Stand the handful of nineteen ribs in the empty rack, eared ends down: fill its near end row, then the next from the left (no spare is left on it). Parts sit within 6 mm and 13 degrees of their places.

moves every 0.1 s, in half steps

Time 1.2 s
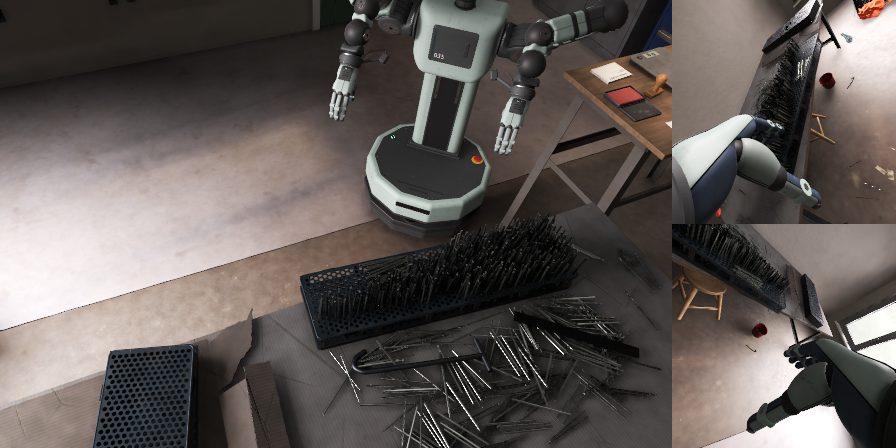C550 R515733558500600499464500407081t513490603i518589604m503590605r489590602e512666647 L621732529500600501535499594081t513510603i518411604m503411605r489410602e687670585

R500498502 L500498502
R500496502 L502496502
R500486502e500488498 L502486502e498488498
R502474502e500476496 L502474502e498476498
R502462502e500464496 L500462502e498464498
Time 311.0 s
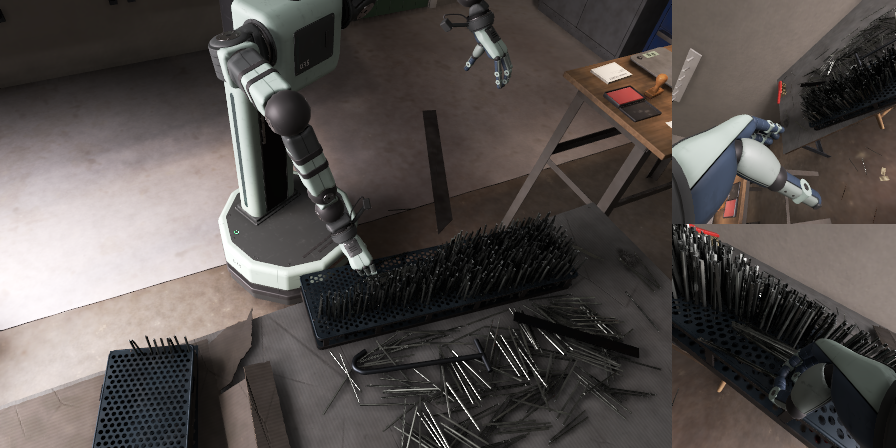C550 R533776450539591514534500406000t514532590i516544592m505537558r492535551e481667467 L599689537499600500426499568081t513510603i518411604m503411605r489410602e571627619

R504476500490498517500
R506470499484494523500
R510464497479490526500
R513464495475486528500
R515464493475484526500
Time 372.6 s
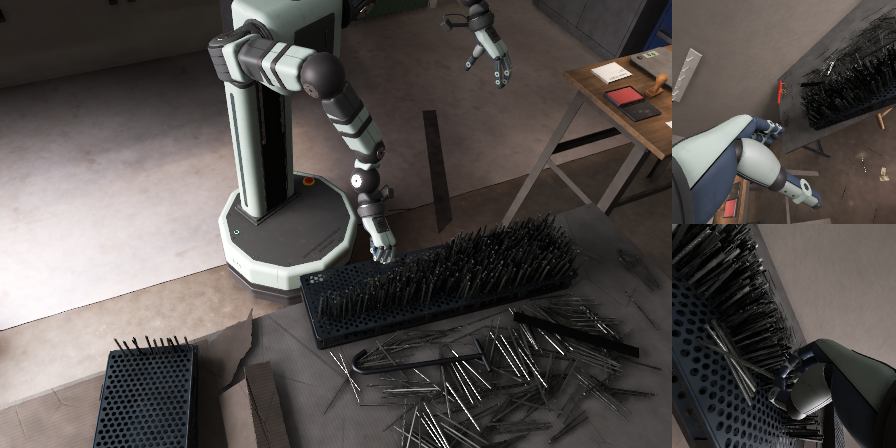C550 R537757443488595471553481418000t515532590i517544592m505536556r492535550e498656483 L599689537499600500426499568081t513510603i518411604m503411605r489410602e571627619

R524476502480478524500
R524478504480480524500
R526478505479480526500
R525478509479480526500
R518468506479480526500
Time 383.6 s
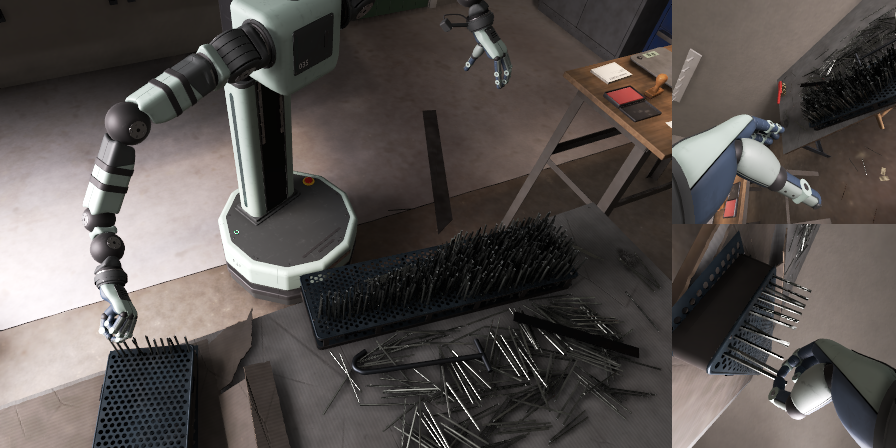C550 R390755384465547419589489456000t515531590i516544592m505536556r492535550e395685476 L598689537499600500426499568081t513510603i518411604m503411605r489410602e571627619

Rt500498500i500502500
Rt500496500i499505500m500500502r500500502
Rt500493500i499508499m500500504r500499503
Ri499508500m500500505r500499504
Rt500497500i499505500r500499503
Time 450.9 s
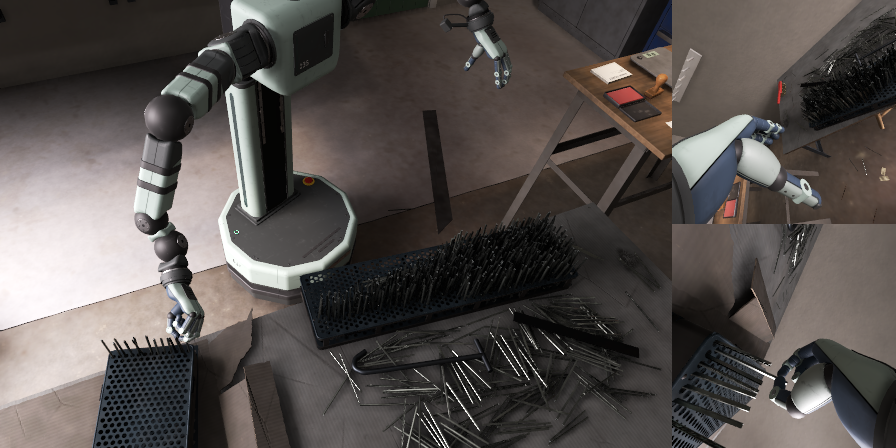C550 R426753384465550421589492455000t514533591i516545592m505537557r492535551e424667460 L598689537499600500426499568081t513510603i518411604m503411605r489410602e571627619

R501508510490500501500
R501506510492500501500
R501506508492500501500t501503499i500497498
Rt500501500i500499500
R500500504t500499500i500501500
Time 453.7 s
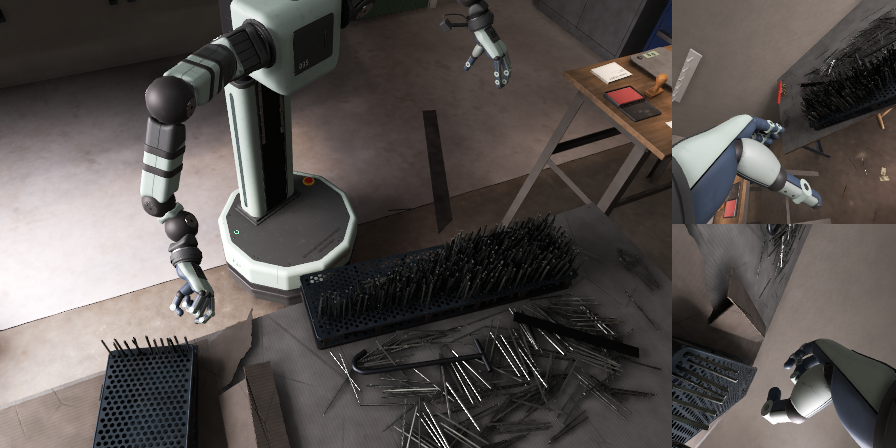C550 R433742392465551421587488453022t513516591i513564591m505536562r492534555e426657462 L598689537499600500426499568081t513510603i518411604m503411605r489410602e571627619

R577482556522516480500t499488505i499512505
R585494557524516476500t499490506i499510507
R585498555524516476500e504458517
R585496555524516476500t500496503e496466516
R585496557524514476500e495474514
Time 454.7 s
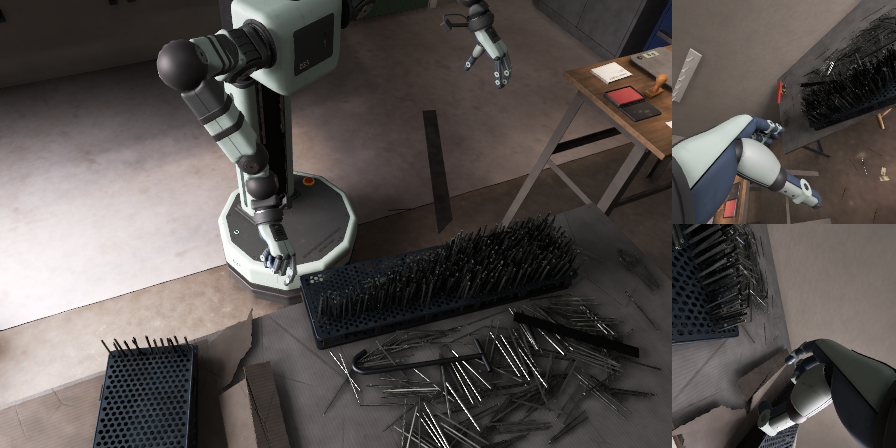C550 R478742421480590462562482424041t513503598i512576598m505536562r492534555e434641467 L599689537499600500426499568081t513510603i518411604m503411605r489410602e571627619

R579498554526518476500
R581498554526516476500
R581498554524516476500
R581500554524518476500
R581502554524518476500
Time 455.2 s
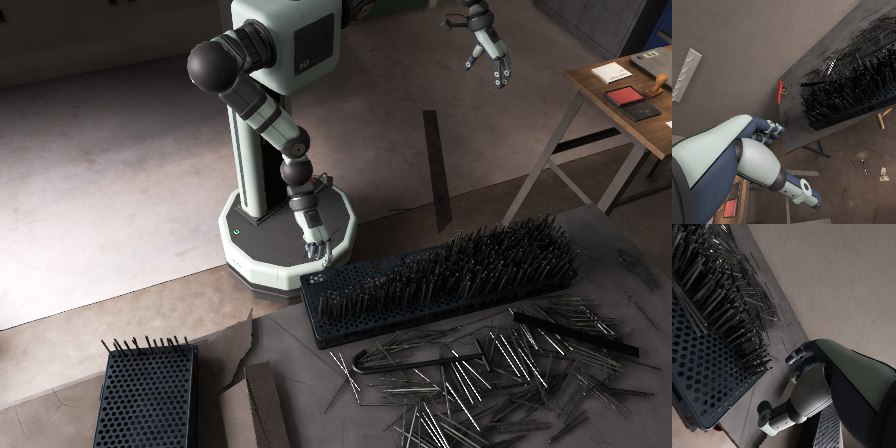C550 R500742435497599485546488412041t513503598i512576598m505536562r492534555e447641466 L599689537499600500426499568081t513510603i518411604m503411605r489410602e571627619

R579512552525516474500
R576526548525516474500
R568550541524516476500e546548484
R561568532522514478500
R544576522518512480500
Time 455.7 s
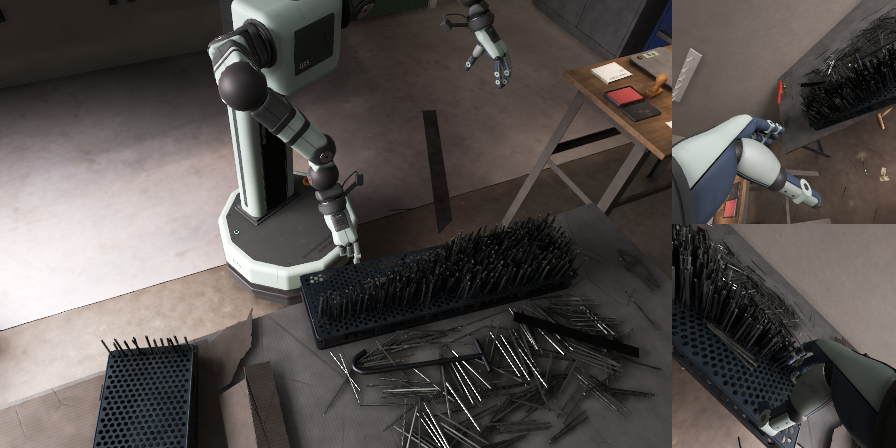C550 R519754446517598505532499405041t513503598i512576598m505536562r492534555e460650463 L599689537499600500426499568081t513510603i518411604m503411605r489410602e571627619

R529570515514508485500
R515550508509506491500
R508528505505502494500
R504514502502502496500
R500508502
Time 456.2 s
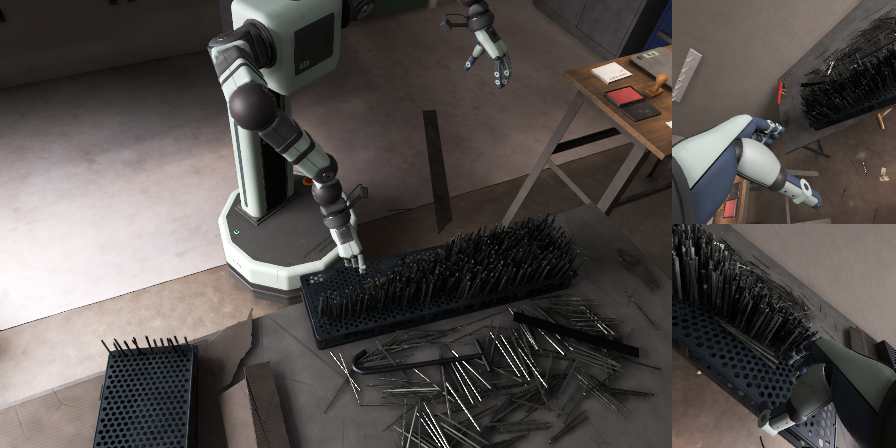C550 R523764448524597510528503404041t513503598i512576598m505536562r492534555e465659461 L599689537499600500426499568081t513510603i518411604m503411605r489410602e571627619

R500504502
hold
hold
R500498500
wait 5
R496500502
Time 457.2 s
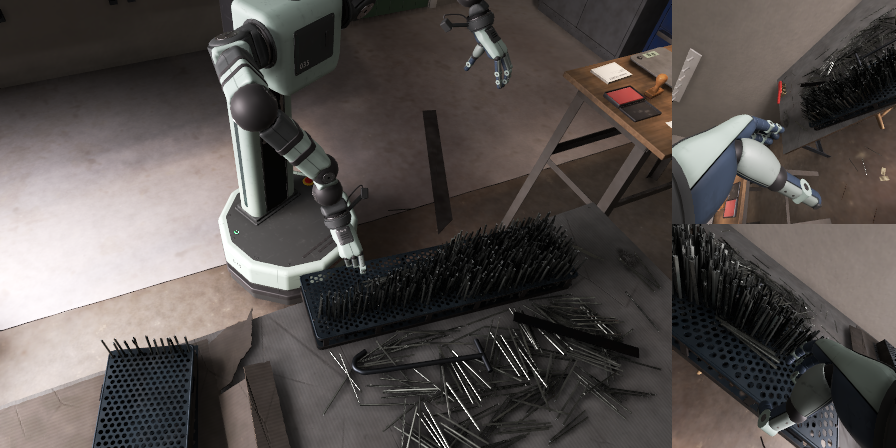C550 R523765448524597510528503404041t513503598i512576598m505536562r492534555e465660461 L599689537499600500426499568081t513510603i518411604m503411605r489410602e571627619

hold
hold
hold
R506512497
R515524493
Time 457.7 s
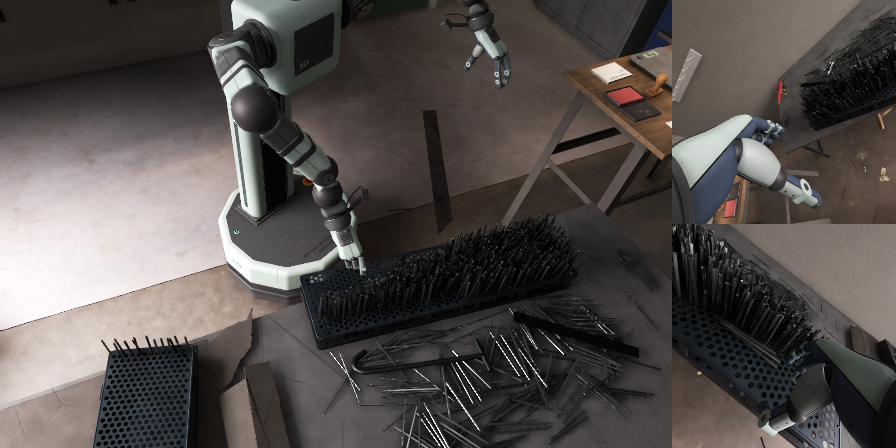C550 R524767447524597510528503404041t513503598i512576598m505536562r492534555e466661461 L599689537499600500426499568081t513510603i518411604m503411605r489410602e571627619

R515528493500502498500
R512524497
R506518499
R502512500500500500500
hold
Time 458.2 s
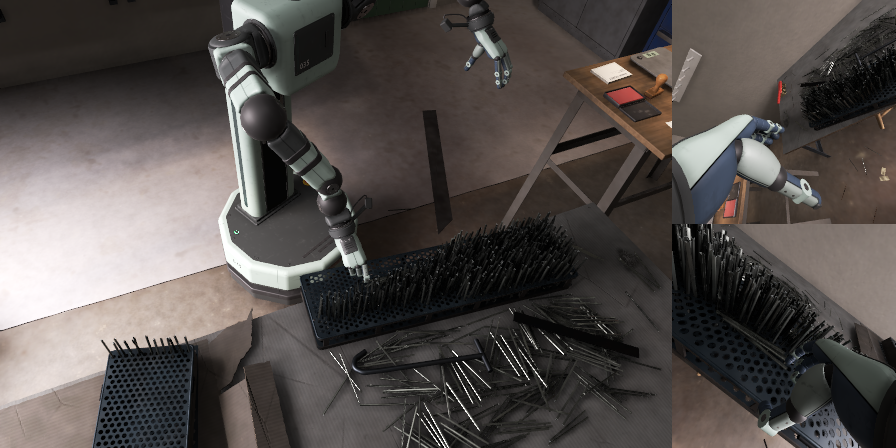C550 R526772446524596510528503404041t513503598i512576598m505536562r492534555e469666462 L599689537499600500426499568081t513510603i518411604m503411605r489410602e571627619

hold
R498500500
hold
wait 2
R500504502
R500508502
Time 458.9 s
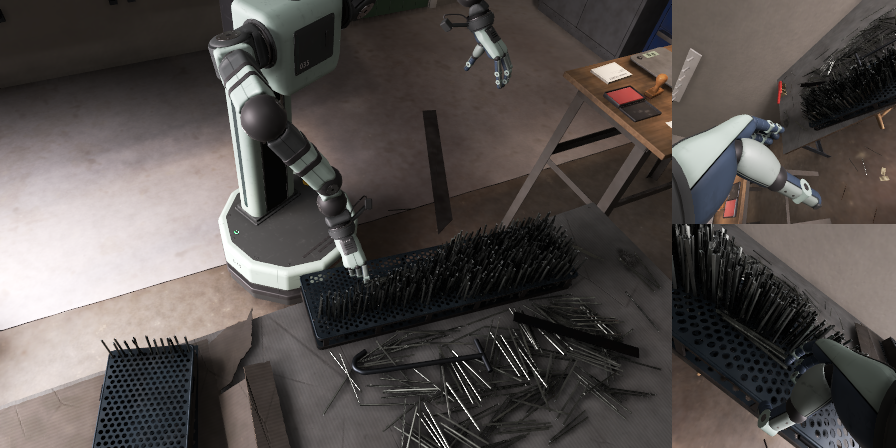C550 R526773446524596510528503404041t513503598i512576598m505536562r492534555e470667462 L599689537499600500426499568081t513510603i518411604m503411605r489410602e571627619

R500508502500502500500
R500506502
R500504504500504500500
R499504506
R497504508502504500500
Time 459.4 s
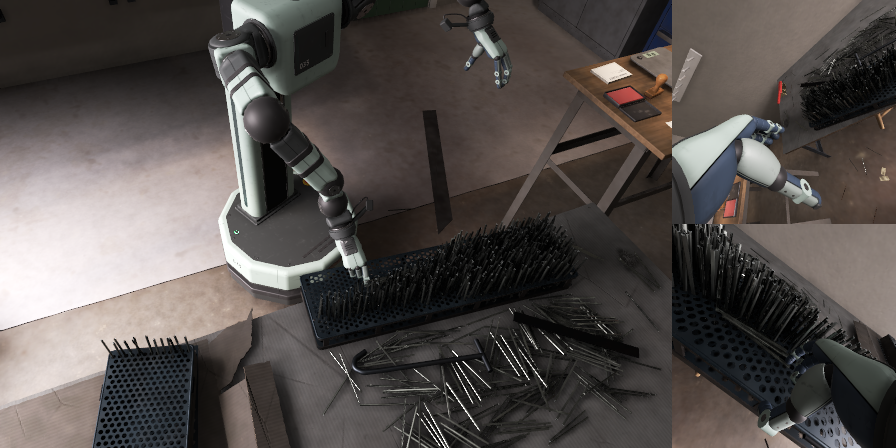C550 R527774447525596509525503403041t513503598i512576598m505536562r492534555e471668462 L599689537499600500426499568081t513510603i518411604m503411605r489410602e571627619

R497504508502504502500
R497504510502506502500
R499504512500506500500
R499504514502508500500i501497501
R499502514502510500500
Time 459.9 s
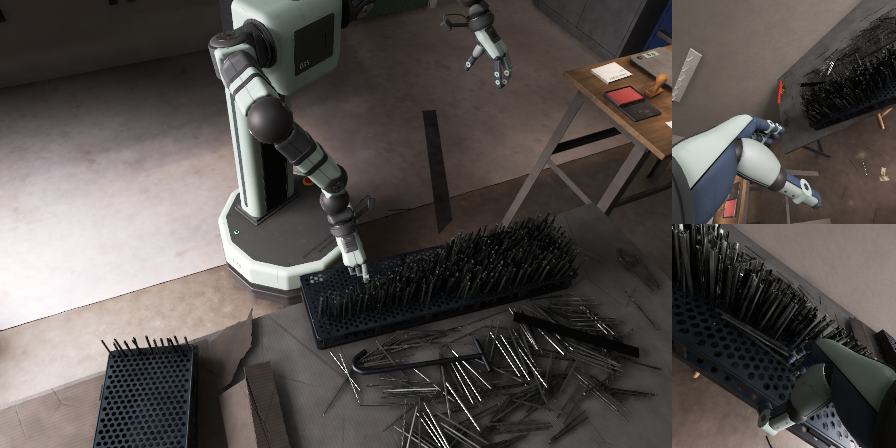C550 R527774448526596508520502402041t513503598i513577598m505536562r492534555e473668462 L599689537499600500426499568081t513510603i518411604m503411605r489410602e571627619

R499502514502510502500
R498504516502510502500i500497500
R499504514502510500500i499497500
R499504514502510500500
R499502514500510500500
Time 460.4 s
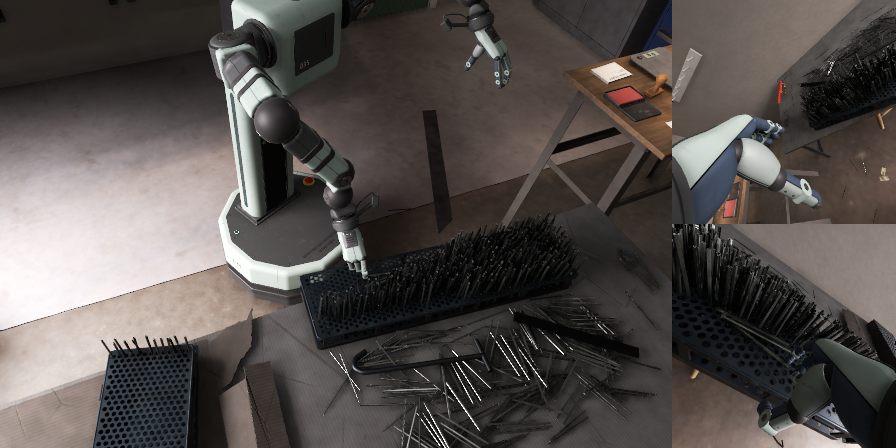C550 R527774451526596506511503401040t513503598i513576598m505536562r492534555e476669464 L599689537499600500426499568081t513510603i518411604m503411605r489410602e571627619

R499502514500510502500
R499502514502510502500
R497498512502508500500t500502498i500496500
R495492508502506500500t500505494i500496500
R492486503t500508493
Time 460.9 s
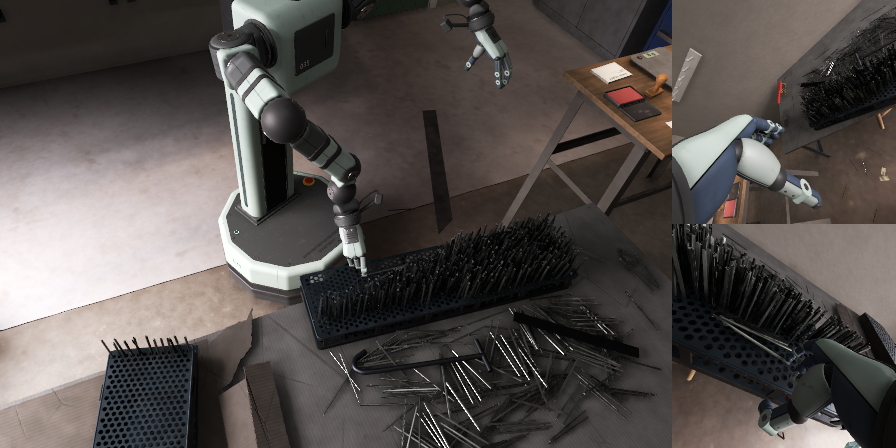C550 R527773453526596504504503400039t513505596i513578598m505536562r492534555e479670465 L599689537499600500426499568081t513510603i518411604m503411605r489410602e571627619

R490486495500502498500t500510495e483496492
R489492491499502494500t501511497
R487498489499504492500t501511499
R487502489499504492500t502510499
R487502489499504492500t501508500
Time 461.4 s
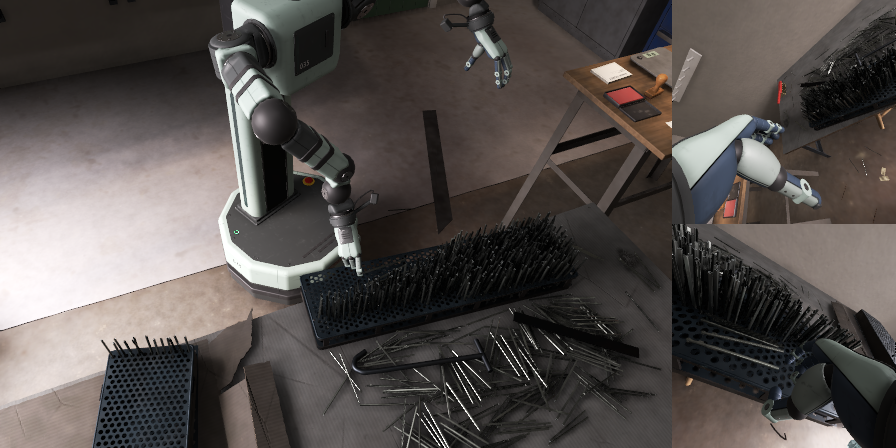C550 R525772451531595502501502400023t514520590i513575598m505536562r492534555e474670463 L599689537499600500426499568081t513510603i518411604m503411605r489410602e571627619

R487504491499504492500
R489502489499504490500
R489504489499504492500
R489502489497504492500
R489502491497504492500
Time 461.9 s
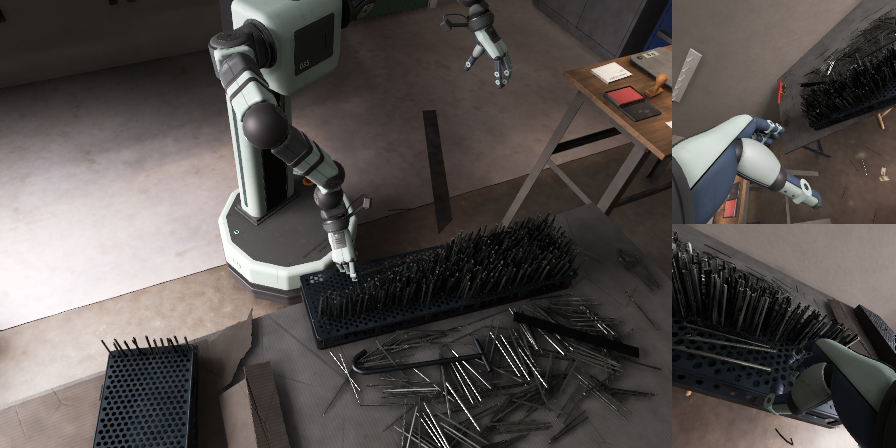C550 R522773448538593500498501400018t514525590i513575598m505536562r492534555e470671461 L599689537499600500426499568081t513510603i518411604m503411605r489410602e571627619

R491502491499504492500t500501500
R491502491499504494500t500502500
R494500495498502496500t499495499i500494499
R498500500t499492500i499499498
Rt500495500i500496494
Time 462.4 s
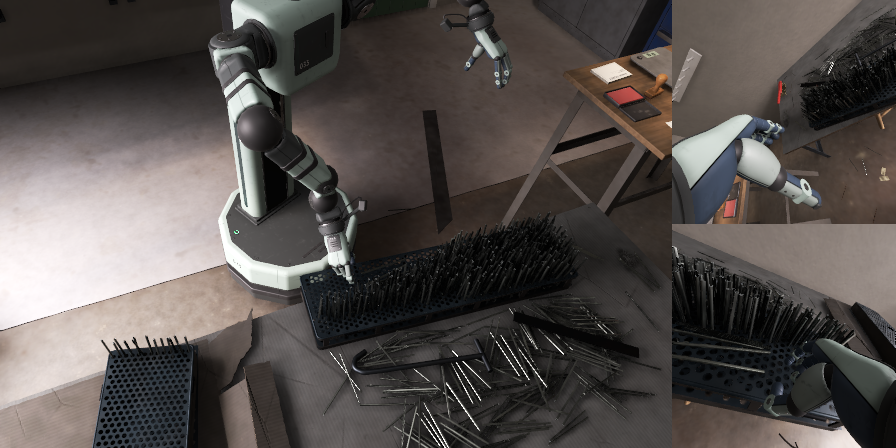C550 R521773446542591498495500400019t514522590i513572597m505536562r492534555e467672460 L599689537499600500426499568081t513510603i518411604m503411605r489410602e571627619

Rt501502500i500495494
Rt501507500i501491495
Ri501490498
R498498502500500498500i501490500
Rt499498500i501490500
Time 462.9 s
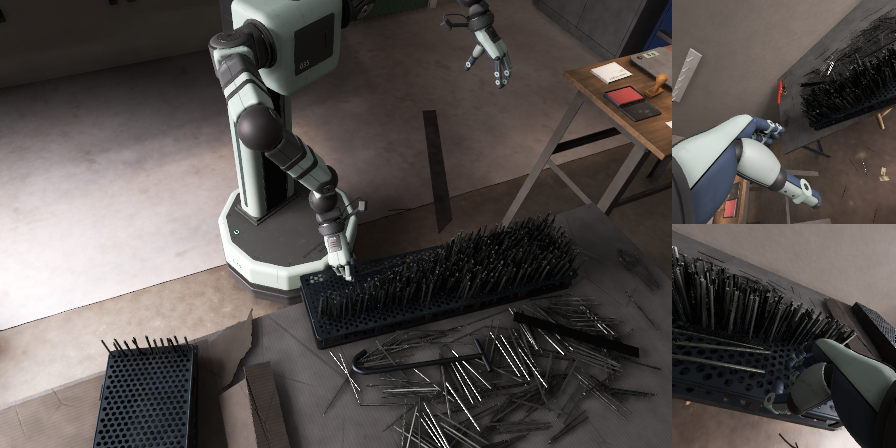C550 R521773446542591498495500400010t515526590i514561591m505536562r492534555e467672460 L599689537499600500426499568081t513510603i518411604m503411605r489410602e571627619

Rt499492500i501495500
Rt500502498i501492497m500500499r500500499
Rt500496500i500499500m500500501r500500501
Rt500502500i500497500
Rt501501501i500499502m500500501r500500501
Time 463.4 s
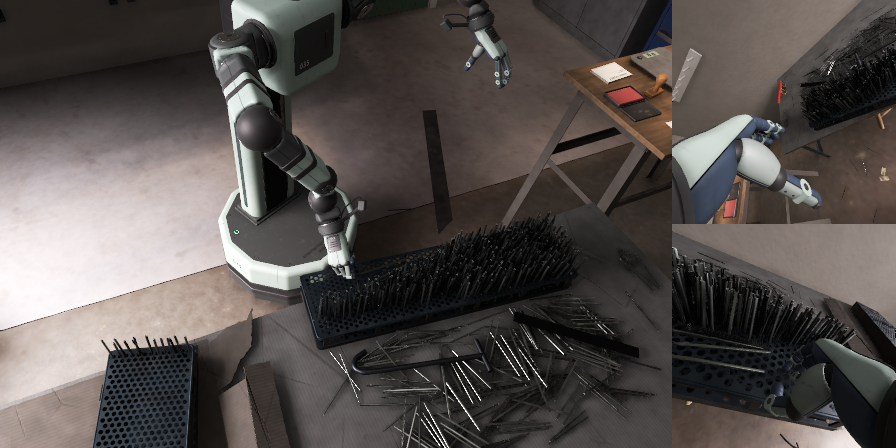C550 R521773446543590498495500400009t514523590i515554591m505536562r492534555e467672460 L599689537499600500426499568081t513510603i518411604m503411605r489410602e571627619

hold
Ri500499500
R500500500500498500500t500499500
R504500500500494500500t500501500
R506498499500490500500t500504498i501495498m500500499r500500499
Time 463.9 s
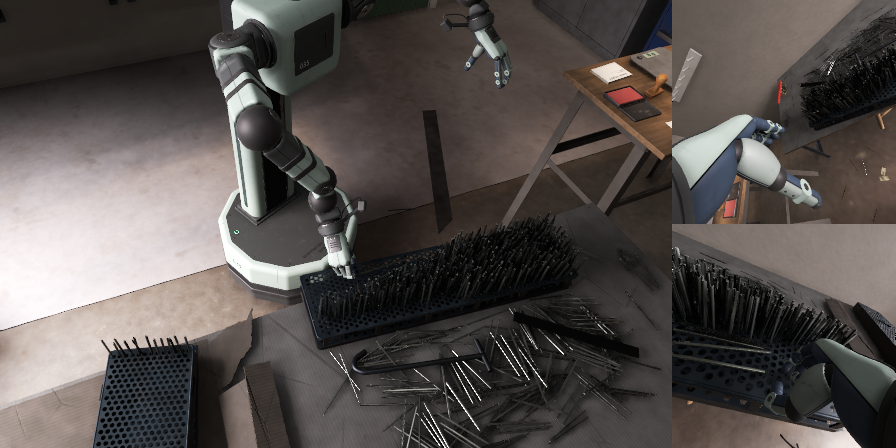C550 R521774446543590499497500400007t515525591i515552591m505536563r492534556e467672460 L599689537499600500426499568081t513510603i518411604m503411605r489410602e571627619

R508498501500488500500t500508497i501492497m500500497r500500497
R506500501500488500500t500499500i500500501m500500499r500500499
R506502501500490500500t500499501m500500501r500500501
R506500499500490500500i499505502
R508500501500488500500
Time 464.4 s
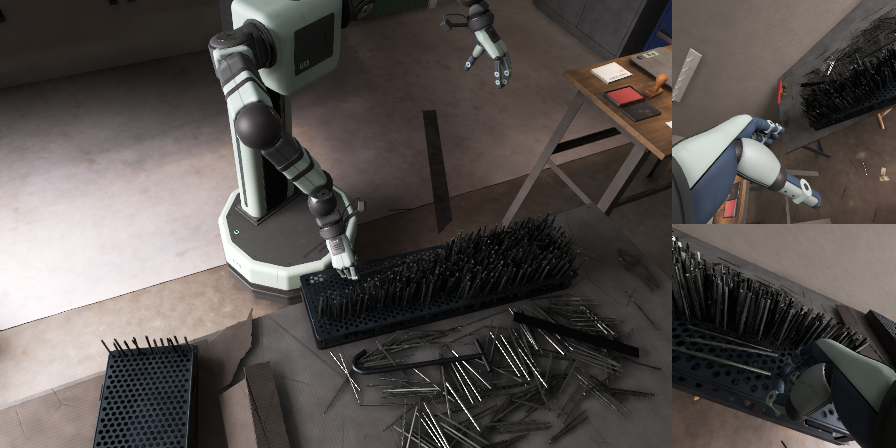C550 R523774445542591503507500400004t515527590i515551592m505536562r492534555e467670460 L599689537499600500426499568081t513510603i518411604m503411605r489410602e571627619

R508500501500488500500
R506500501500488500500
R506500501500488498500
R506500501500488498500
R508500501500490500500
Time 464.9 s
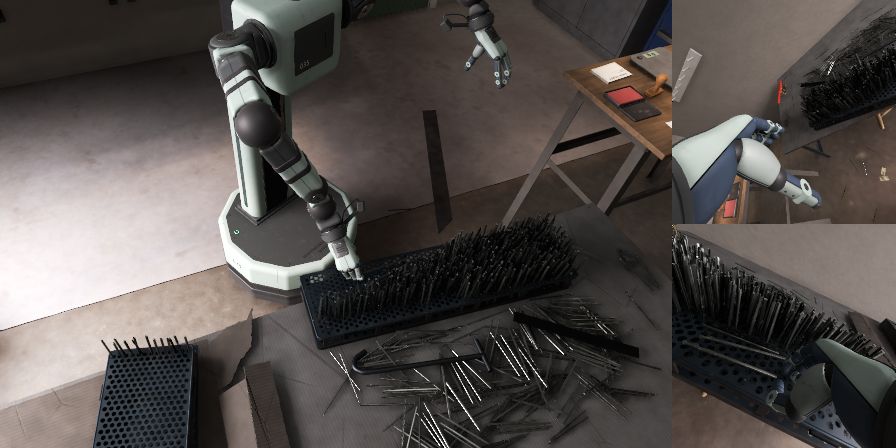C550 R525774445542590508518500402004t515527590i515552592m505536562r492534556e467670460 L599689537499600500426499568081t513510603i518411604m503411605r489410602e571627619

R508500501500490500500
R508500501500488500500
R506500501500488500500
R506500499500488500500
R506502501500490500500
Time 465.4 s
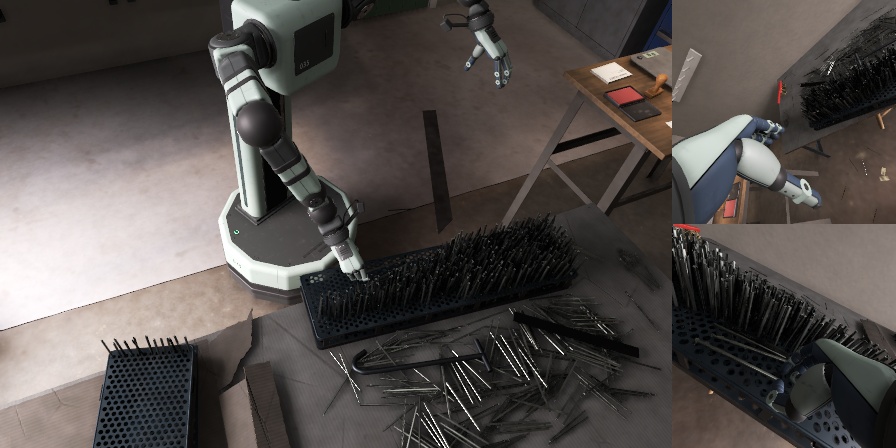C550 R528775445540591512528500404004t515527590i515552592m505536562r492534556e467669460 L599689537499600500426499568081t513510603i518411604m503411605r489410602e571627619

R506502501500490498500
R504506502
R502508500500498500500
R502506502
hold
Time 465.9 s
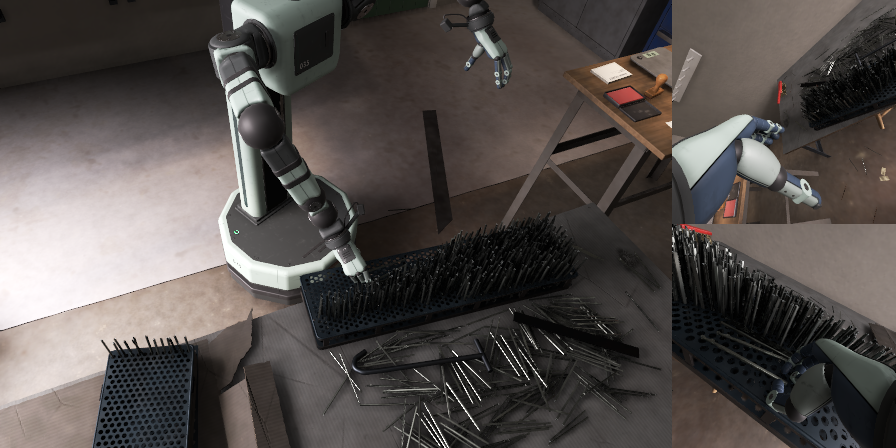C550 R529776445540591514532500405004t515527590i515552592m505536562r492534556e468671461 L599689537499600500426499568081t513510603i518411604m503411605r489410602e571627619

hold
Rt500503500i501498500
Rt500505500i501495500
hold
Rt500504500i500495500
Ri500495500
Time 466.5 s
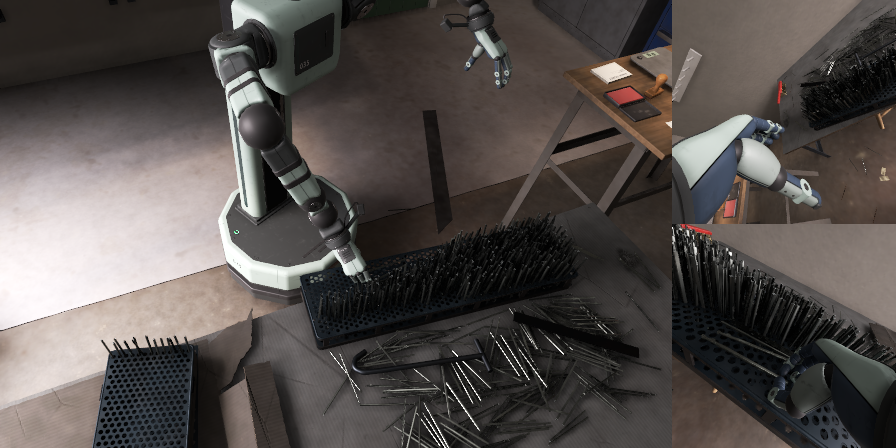C550 R529776446540591514532500405000t515532590i516547592m505536562r492534556e468671461 L599689537499600500426499568081t513510603i518411604m503411605r489410602e571627619

Rt499503500i500495499
Rt500498500i500499500
Rt500501498i501498498m500500499r500500499
Rm500500497r500500497
Rt500503498i500497498
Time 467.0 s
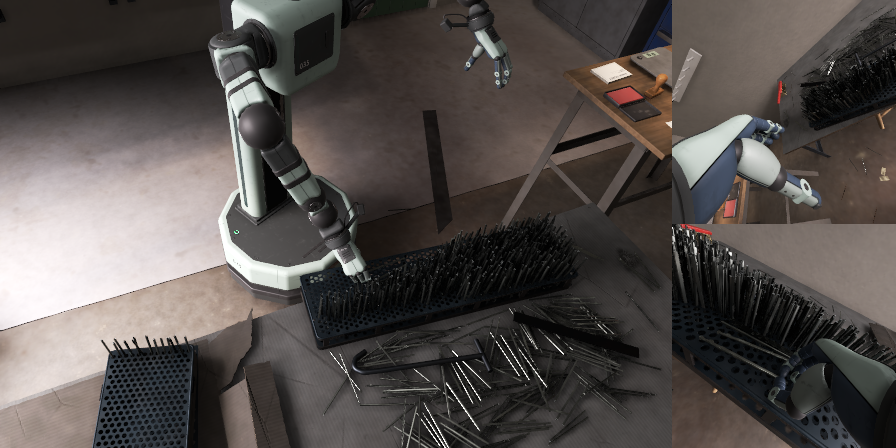C550 R529776446540591514532500405000t515532590i516545591m505536561r492534555e468671461 L599689537499600500426499568081t513510603i518411604m503411605r489410602e571627619

Rt500503499i500497499m500500497
R500496502498500502500m500500497r500500498
R500488502495500508500i500498499
R502480500492498515500r500501498
R506472499488496521500
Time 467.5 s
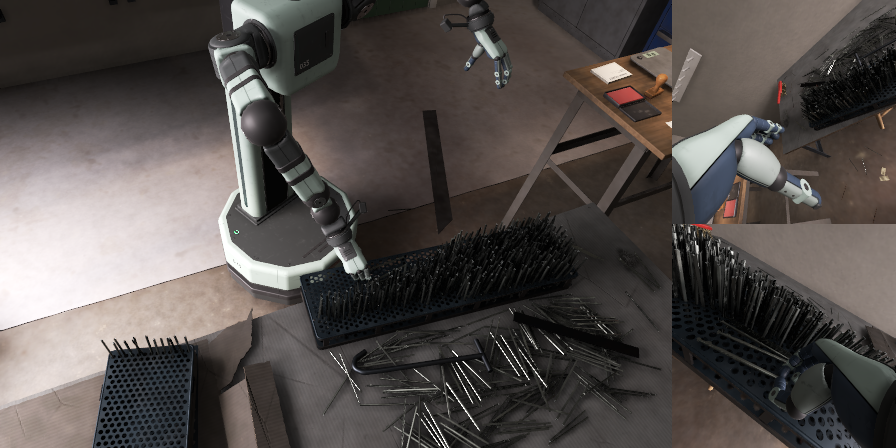C550 R529775446535593511533499406000t514532590i516545592m506536557r492534551e470668461 L599689537499600500426499568081t513510603i518411604m503411605r489410602e571627619

R508468499484492525500
R510466497479488526500
R513466493477484526500
R515466493476484524500
R517466496476484524500
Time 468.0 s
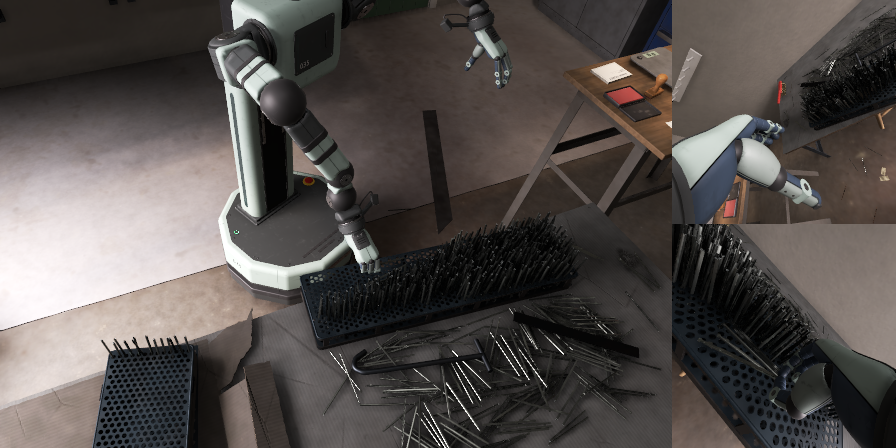C550 R532767444513599497544491411000t514532590i516545592m506536557r492535551e480660468 L599689537499600500426499568081t513510603i518411604m503411605r489410602e571627619

R518468500476484524500
R520470500475484526500
R520470502475482526500
R522470504475482526500
R522474506478484524500
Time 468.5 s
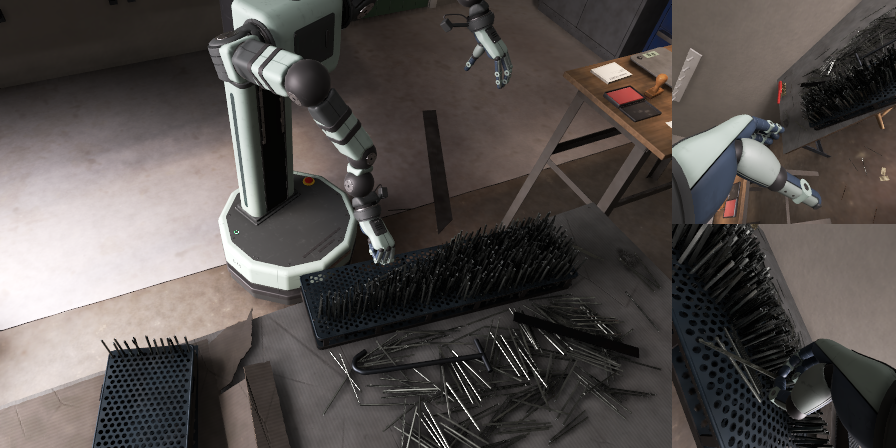C550 R536759443493597476560485421000t514532590i516545592m506536557r492535551e492655477 L599689537499600500426499568081t513510603i518411604m503411605r489410602e571627619

R523474506478484524500
R523476508476484524500
R525476510475484526500
R525480512475484526500
R519474512478484524500
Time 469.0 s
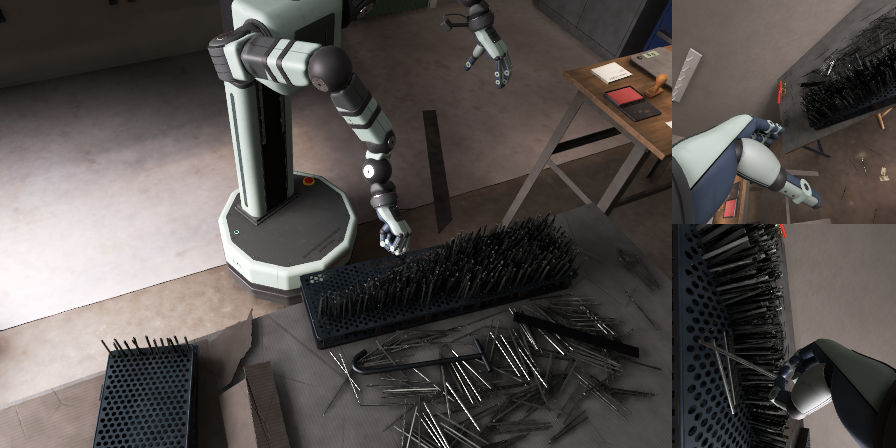C550 R543752445477586454574484435000t514532590i516545592m506536557r492535551e502655489 L599689537499600500426499568081t513510603i518411604m503411605r489410602e571627619

R501454506480484522500e511482527
R482430498480486520500
R461416490482488516500
R445412483487490513500
R432422473489492511500
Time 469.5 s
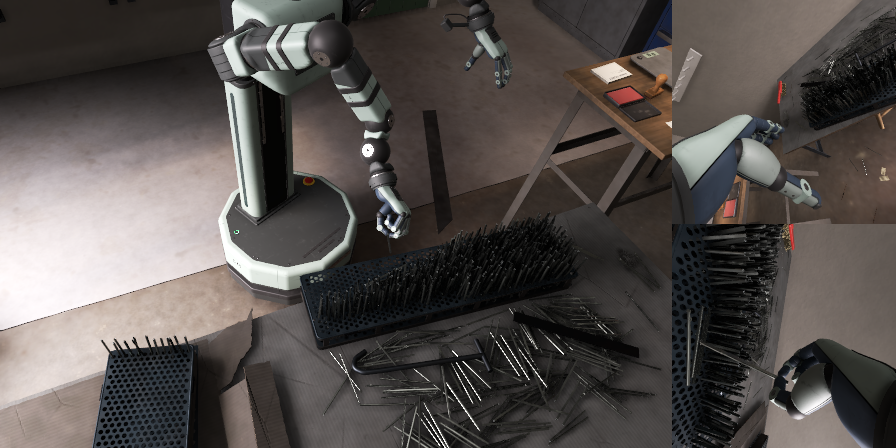C550 R537735443471572438584488447000t514532590i516545592m506536557r492535551e500642494 L599689537499600500426499568081t513510603i518411604m503411605r489410602e571627619

R421440464491494509500
R410462455495496508500
R405480448498498504500
R403492446498498502500
R403498446
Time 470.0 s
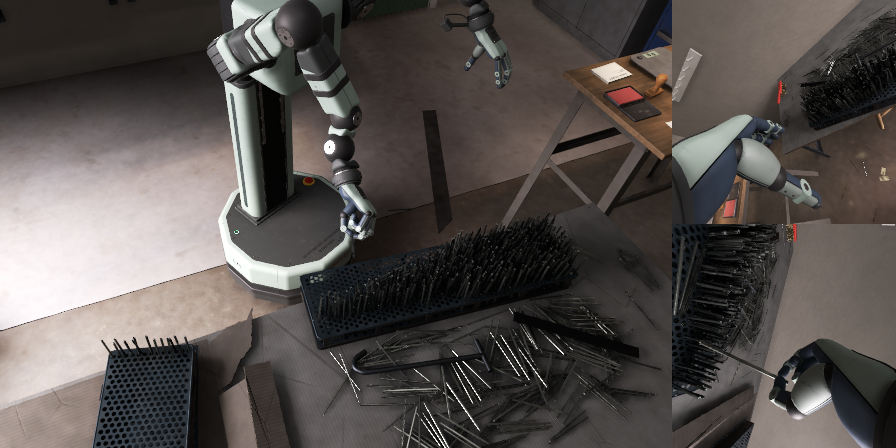C550 R515725432469567433586490450000t514532590i516545592m506536557r492535551e484631488 L599689537499600500426499568081t513510603i518411604m503411605r489410602e571627619

R403498446500500502500
R405496446500500502500e408488455
R405496448498498502500
R405498446
R405498446498498502500
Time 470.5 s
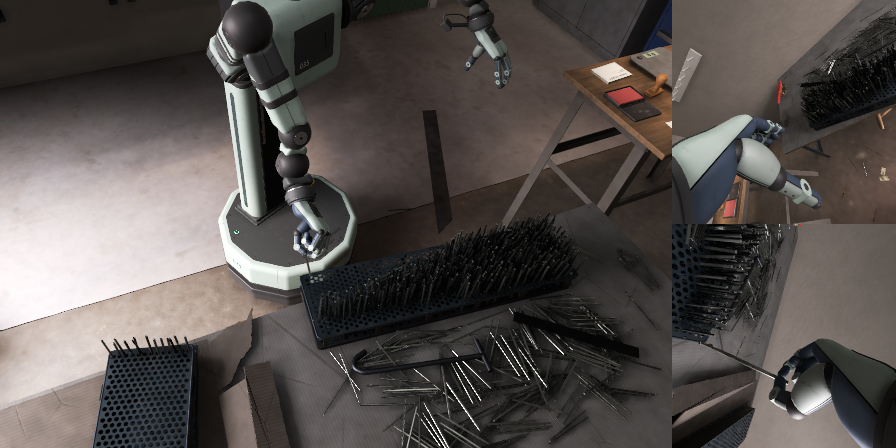C550 R490725417468566432587491451000t514532590i516545592m506536557r492535551e461628477 L599689537499600500426499568081t513510603i518411604m503411605r489410602e571627619

R407496447t501502500
R407496447
R407496447498498500500
R405496446498496502500
R405494446
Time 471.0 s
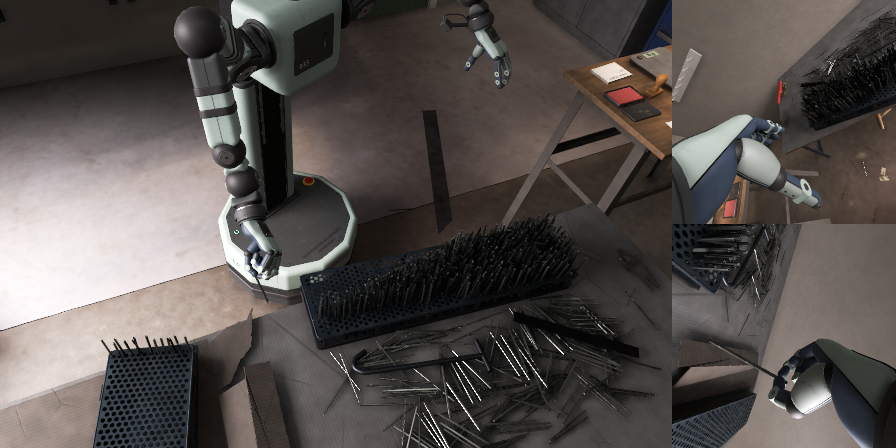C550 R464724403468564430588492452000t515532591i516545592m506536557r492535551e441629474 L598689537499600500426499568081t513510603i518411604m503411605r489410602e571627619

R407494445498498502500
R407496447
R405496446496498502500e451530487
R405496446e451534487
R405496446e455536488
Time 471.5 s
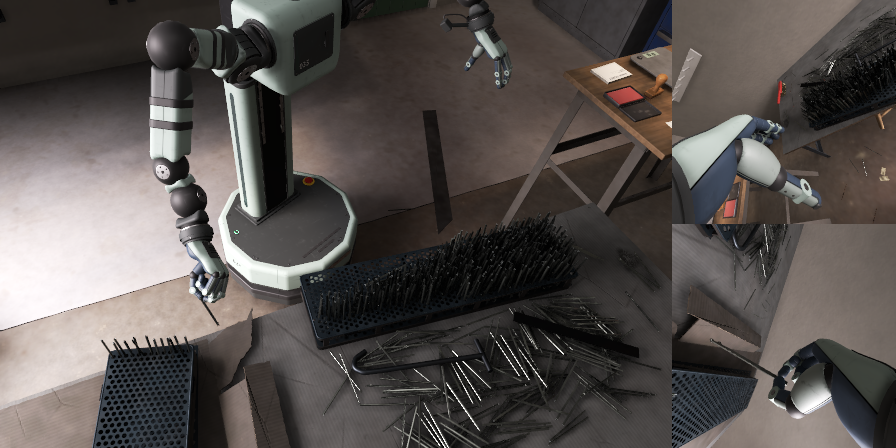C550 R440723388468562429588493454000t515532591i516545592m506536557r492535551e428636471 L598689537499600500426499568081t513510603i518411604m503411605r489410602e571627619

R409496449498500502500e461538488
R420496456t501503498
R435496466498500502500i501497499
R458496478
R477498488i500498499
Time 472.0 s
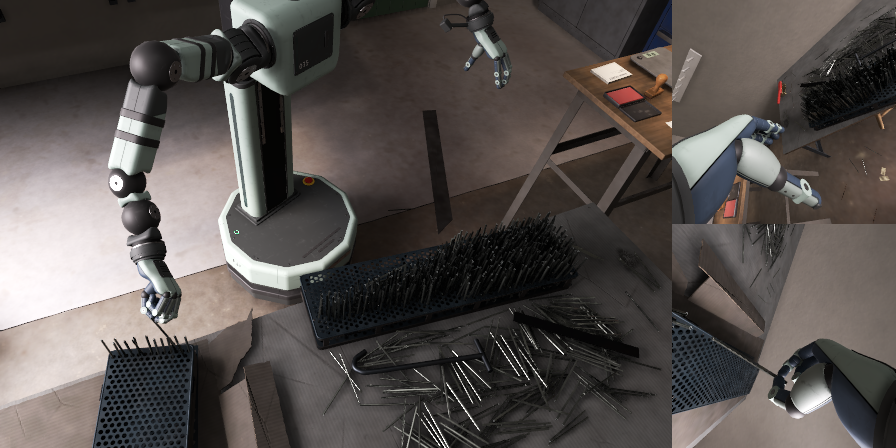C550 R421723377468561428589493454000t516532591i516545592m506536557r492535551e420644469 L598689537499600500426499568081t513510603i518411604m503411605r489410602e571627619

R486496495
R492496497498500500500
R496496500
hold
hold
hold
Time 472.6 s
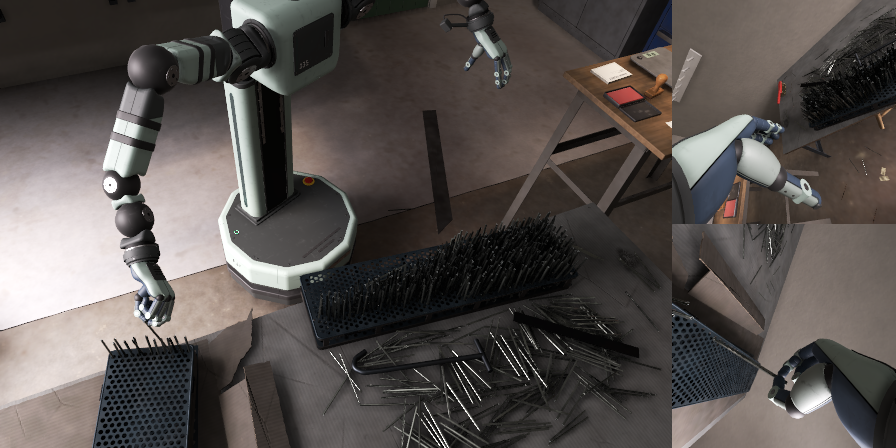C550 R419723376468561428589493454000t516532591i516545592m506536557r492535551e419646469 L598689537499600500426499568081t513510603i518411604m503411605r489410602e571627619

hold
R502496504
hold
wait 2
R502498502504498504500
R502500502509498507500
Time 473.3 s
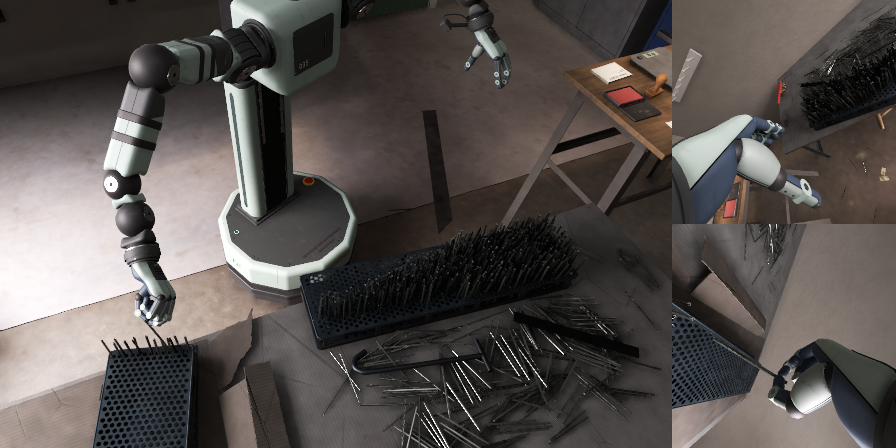C550 R419722376467561428589496455000t516532591i516545592m506536557r492535551e420645469 L598689537499600500426499568081t513510603i518411604m503411605r489410602e571627619

R502500500511498507500
R500500500511500507500
R500500500509500509500
R502502500509498509500
R502500500509498507500
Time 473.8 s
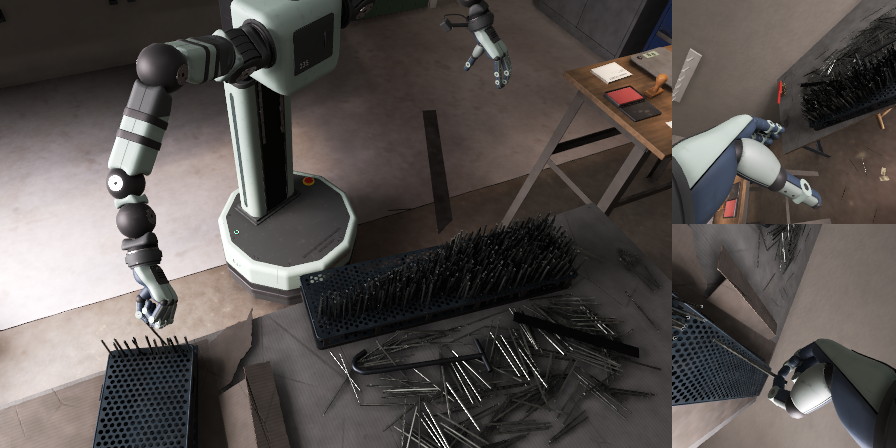C550 R419724376463566434590506456000t516532590i516545592m506536557r492535551e424644468 L598689537499600500426499568081t513510603i518411604m503411605r489410602e571627619

R500500500507498507500
R500498502
hold
hold
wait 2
R502508504t499502499
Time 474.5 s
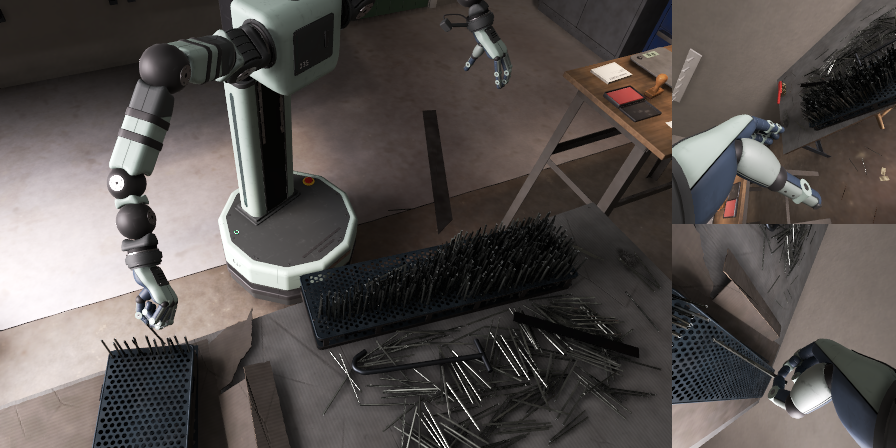C550 R419724376462566435590509457000t516532590i516545592m506536557r492535551e425644467 L598689537499600500426499568081t513510603i518411604m503411605r489410602e571627619

R502518504
R499530506
R499536506
R501538508502500500500
R503536510
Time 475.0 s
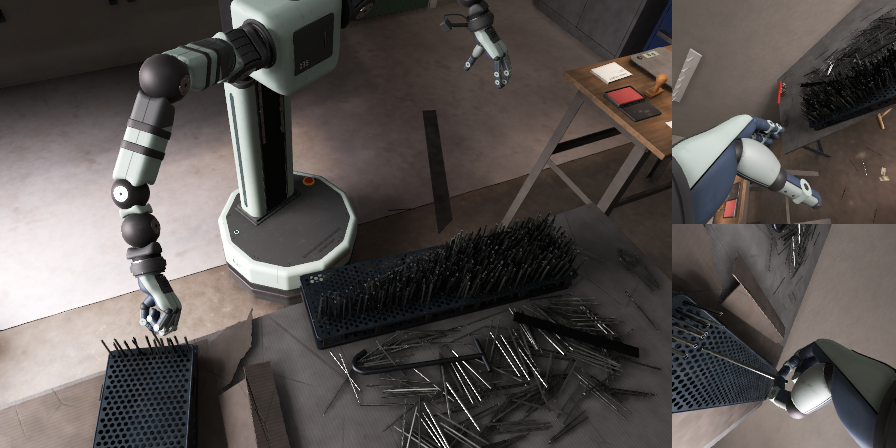C550 R420732376462567436590510457000t515532591i516545592m506536557r492535551e424649465 L598689537499600500426499568081t513510603i518411604m503411605r489410602e571627619

R505532511e492520495
R503530512
R503528512
R505526513
R505520511
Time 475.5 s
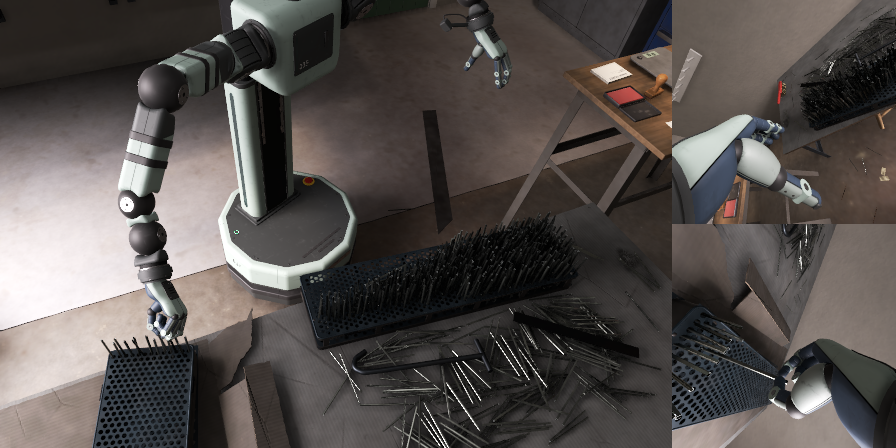C550 R421741379462567436590510457000t515532591i516545592m506536557r492535551e423653464 L598689537499600500426499568081t513510603i518411604m503411605r489410602e571627619

R503512508
R501504506
hold
hold
R500498502
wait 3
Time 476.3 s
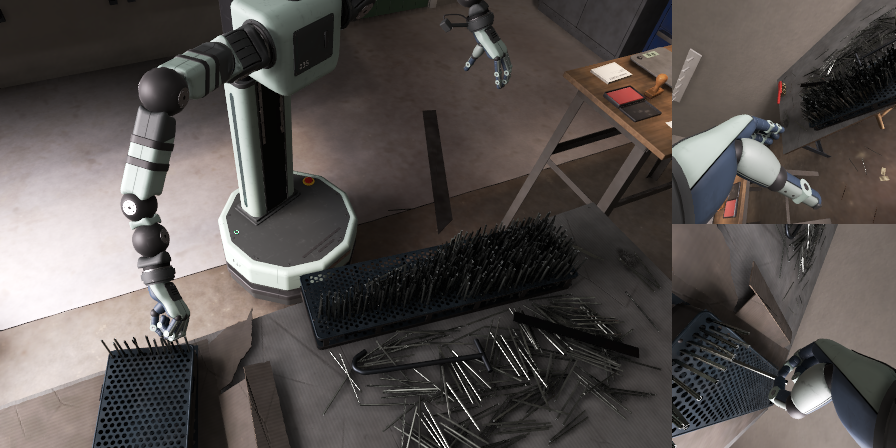C550 R421743380462567436590510457000t515532591i516545592m506536557r492535551e423654464 L598689537499600500426499568081t513510603i518411604m503411605r489410602e571627619

R498498502498500498500
R498496502499502494500
R496496502499502494500
R496496500499500494500
R496498500499500494500
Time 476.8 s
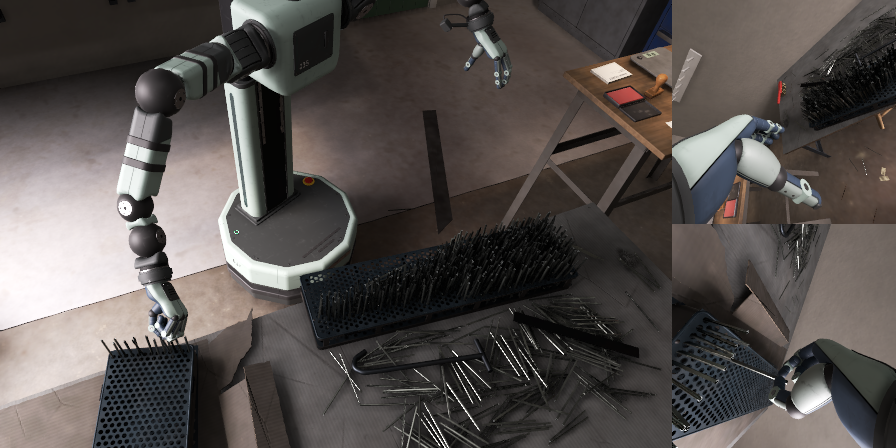C550 R420743379465568436590505456000t515532591i516545592m506536557r492535551e421655464 L598689537499600500426499568081t513510603i518411604m503411605r489410602e571627619

R498496500499502494500
R498496502497502494500
R496496502497502494500
R496498502499500494500
R498496500499500494500
